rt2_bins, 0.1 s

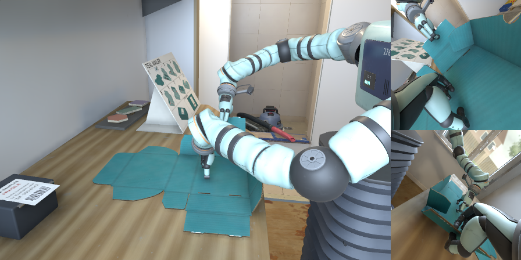R 452 -173 73, 3 12 -99, 17 98 13, 0, tips 14 24 90, 18 36 85, 6 37 59. L 498 12 -1, 0 1 -100, -14 99 1, 24, tips 12 -14 90, 14 -64 90, 5 -37 61. Base. Camera 446 764 416, 11 -93 -35, -99 -12 0

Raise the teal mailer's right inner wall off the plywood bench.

0 128 136 134 118 130 132 255 128 130 127 128 128 128 128 128 127 128 128 128 128 128 128 178 128 128 128 128 128 128 128 128 128 128 128 128
